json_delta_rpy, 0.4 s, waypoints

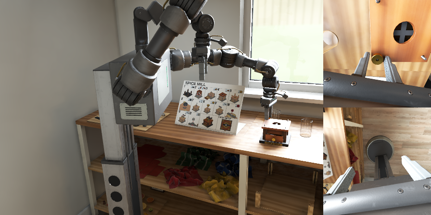R 316 -19 468, 0 0 -100, 0 -100 0, 110. L 633 424 113, 0 0 -100, -46 -89 0, 34. Base. Camera 451 -1261 755, -24 91 -33, 97 23 -6

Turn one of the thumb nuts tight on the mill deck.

{"right": {"position": {"x": -0.1, "y": 0.1, "z": 0.1}}, "left": {"position": {"x": 0.2, "y": 0.2, "z": 0.0}, "rotation": {"roll": 0.0, "pitch": 0.1, "yaw": 56.9}}, "base": {"forward": 0.2, "left": 0.0, "turn_left": 0.0}}
